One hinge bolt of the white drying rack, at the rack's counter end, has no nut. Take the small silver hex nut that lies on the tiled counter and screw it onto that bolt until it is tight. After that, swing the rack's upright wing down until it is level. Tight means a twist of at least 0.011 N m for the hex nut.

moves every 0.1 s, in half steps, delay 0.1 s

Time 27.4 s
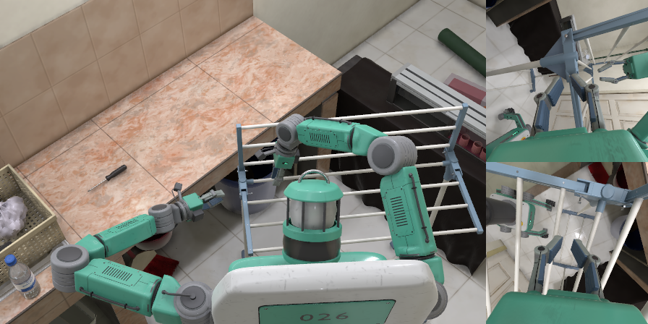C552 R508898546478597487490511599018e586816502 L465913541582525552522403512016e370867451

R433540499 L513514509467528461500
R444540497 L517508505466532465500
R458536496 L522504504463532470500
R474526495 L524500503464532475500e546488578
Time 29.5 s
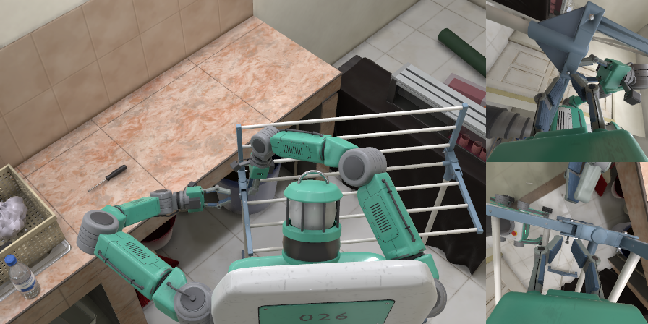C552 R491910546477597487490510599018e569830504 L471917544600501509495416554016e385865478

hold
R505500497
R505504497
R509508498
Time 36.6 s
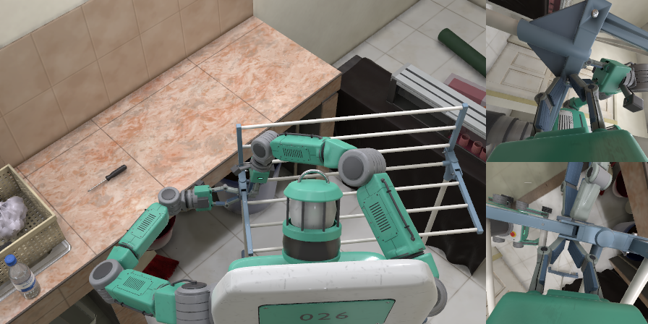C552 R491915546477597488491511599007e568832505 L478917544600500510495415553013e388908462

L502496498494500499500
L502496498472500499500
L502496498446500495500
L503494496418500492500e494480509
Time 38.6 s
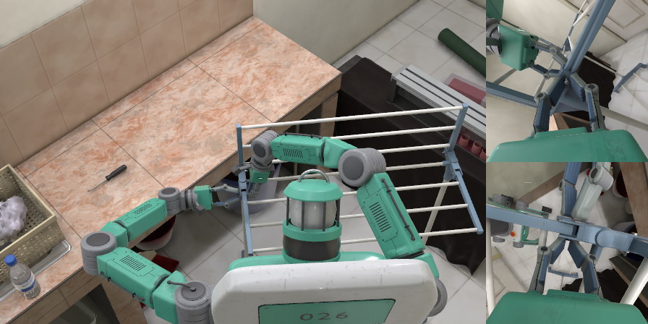C552 R491915546477597487491511599007e568832505 L478916544600500509507571429013e383884472

L502496498388500488500
L502496498388500488500e507478516
L502496498386500490500
L500496498386500490500
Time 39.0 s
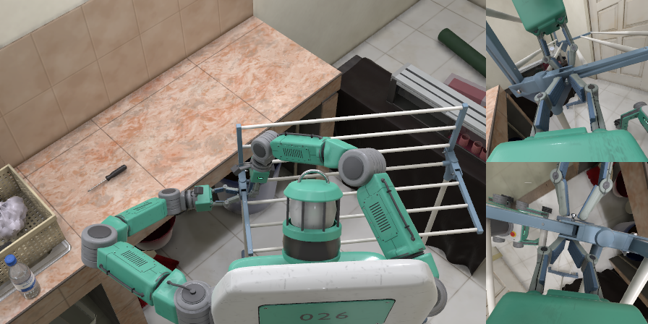C552 R491915546477597487491511599007e568832505 L478916544600499510510496401013e384878475

L502496498386500490500e509476516
L502496498386500490500
L502496498388500490500
L503498496388500490500
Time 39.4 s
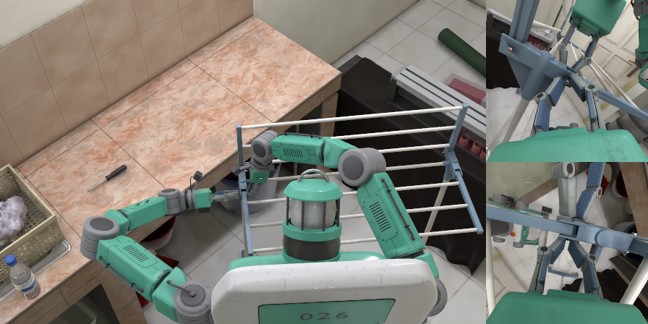C552 R491915546477597487491511599007e568832505 L478916544599500510506423436013e385872477

L503496496386500488500e513476517
L502496498386500488500
L502496498390500490500
L502498498404500491500
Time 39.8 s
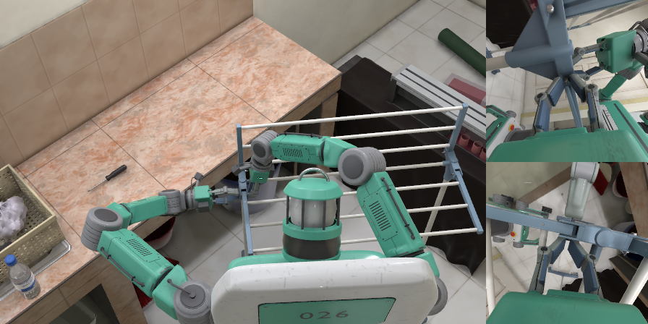C552 R491915546477597488491511599007e568831505 L478916544599500510498401513013e388866481

L502496498426500494500e512488513
L500496498458500496500
hold
hold
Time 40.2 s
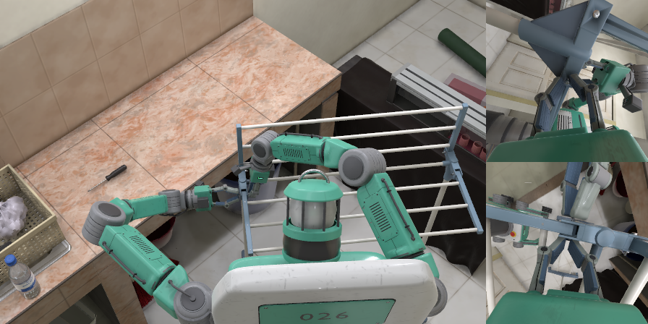C552 R491915546477597487491511599007e568832505 L478916544599500510494416555013e389862483

hold
hold
L503496496500500500494
hold
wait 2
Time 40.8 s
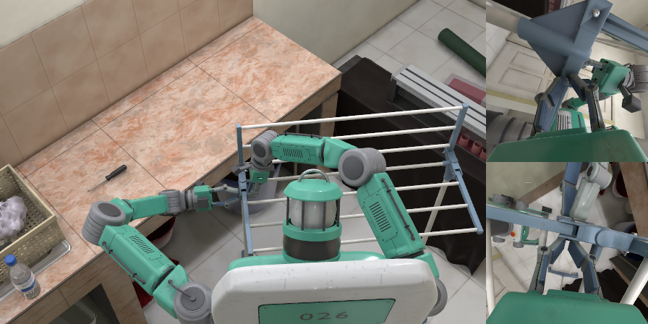C552 R491915546477597487491511599007e568832505 L478916544599500510494416555013e389862483

hold
hold
L502498498506500501500
L502498498528500503497
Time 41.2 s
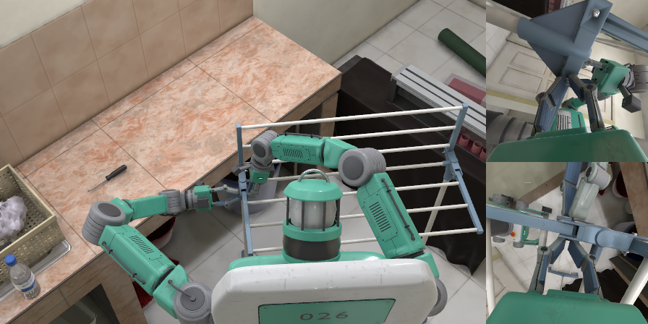C552 R491915546477597487491511599007e568832505 L478916544599500510494416554009e389862483

L500496498556500507500
L500496498584500508500
L502496498602500510500
L502498498612500510500e489540486
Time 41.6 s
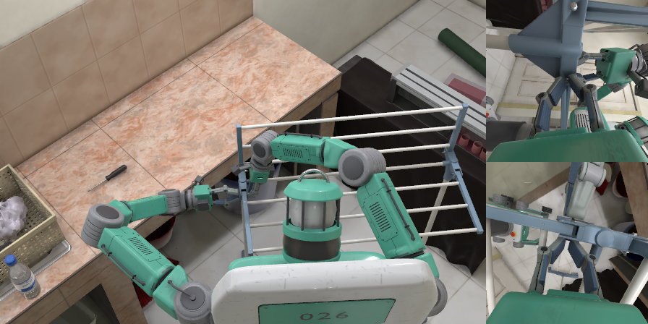C552 R491915546477597488491511599007e568832505 L478916544599500510498402521008e388864481

L503496496614500510500
L501496496614500510500
L502494498614500512500
L502496498614500510500
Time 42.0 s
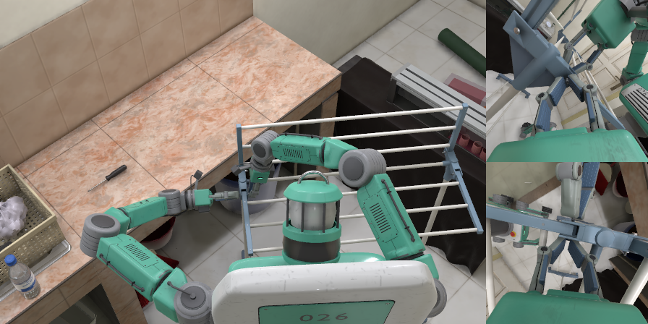C552 R491915546477597487491511599007e569832505 L478916544600500510505418443008e385871478

L503496496614500510500e495538485
L503496496614500510500
L501496496614500510500
L503494496614500510500
